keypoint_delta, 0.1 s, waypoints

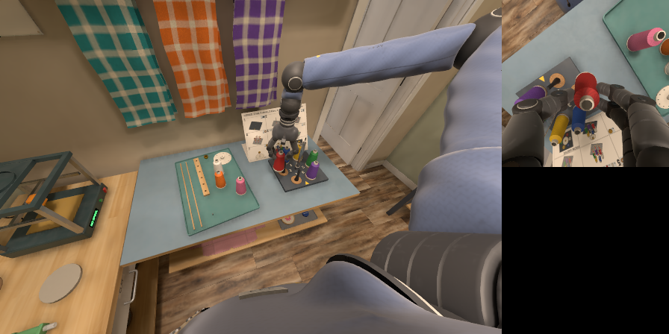R 144 555 593, 0 100 0, -95 0 31, 34, tips 0 -29 176, 15 28 178, -15 28 178. Base. Camera 764, 0 73 68, 100 0 0

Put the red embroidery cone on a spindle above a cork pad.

R554490498487499503514500494t500511497i500490497m500492498 B500500500
